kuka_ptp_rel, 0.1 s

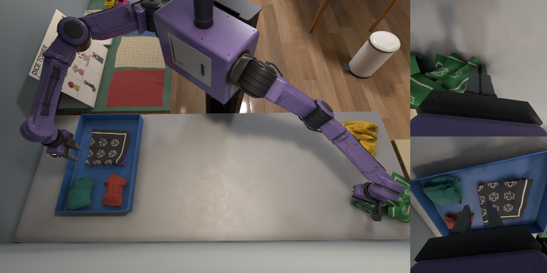R joints 103 20 51 57 -33 -80 -82, 647 -190 928, 1 6 -100, -76 -65 -5, 37. L joints 137 136 72 56 21 97 -85, 12 811 795, -3 10 -99, 28 -95 -11, 7. Torso joints 775. Base. Camera 530 421 1757, -31 -28 -91, -65 76 -1

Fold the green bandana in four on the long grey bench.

R: PTP_REL {A1 -0.03, A2 -0.01, A3 0.01, A4 -0.05, A5 0.01, A6 -0.01, A7 -0.02}
L: PTP_REL {A1 0.16, A2 -0.51, A3 0.05, A4 -1.04, A5 0.15, A6 -0.28, A7 -0.39}
L: GRIP(1.8)
